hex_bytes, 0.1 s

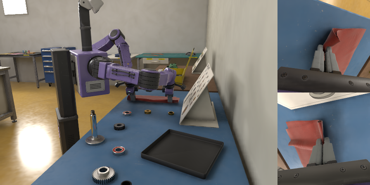R 197 435 1367, 11 88 46, -20 47 -86, 6. L -47 435 1424, 11 88 46, 20 -47 86, 8. Base. Camera 466, -1 27 96, 100 2 0

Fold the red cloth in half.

800800800800800800BD9800800800800800800BEF800800800
